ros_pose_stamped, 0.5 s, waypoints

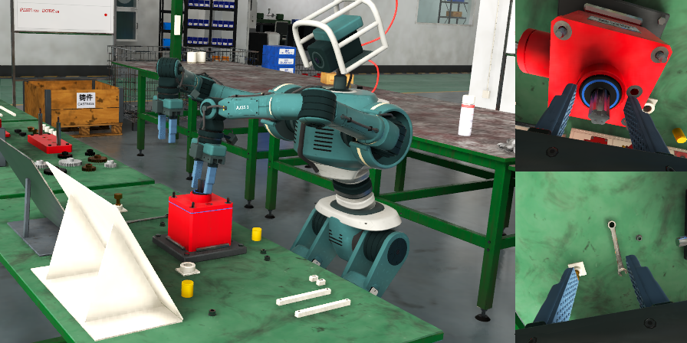R 432 -311 247, 1 0 -100, 0 100 0, 56. L 487 2 174, 14 -1 -99, 0 100 -1, 55. Base. Camera 1423 1581 654, -56 -80 -23, -82 57 6
right_pose: {position: {x: 0.4315, y: -0.3105, z: 0.2471}, orientation: {x: 0.001, y: 1.000, z: 0.001, w: 0.003}}
right_gripper: {position: 0.0556}
left_pose: {position: {x: 0.4875, y: 0.0021, z: 0.1743}, orientation: {x: 0.001, y: 0.998, z: -0.004, w: 0.070}}
left_gripper: {position: 0.0551}
base: {forward: 0.0000, left: 0.0000, turn_left: 0.000}

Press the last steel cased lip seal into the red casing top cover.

right_pose: {position: {x: 0.4314, y: -0.3106, z: 0.2472}, orientation: {x: 0.001, y: 1.000, z: 0.002, w: 0.003}}
left_pose: {position: {x: 0.4882, y: 0.0005, z: 0.1781}, orientation: {x: 0.004, y: 1.000, z: -0.002, w: 0.003}}
base: {forward: 0.0000, left: -0.0002, turn_left: 0.000}
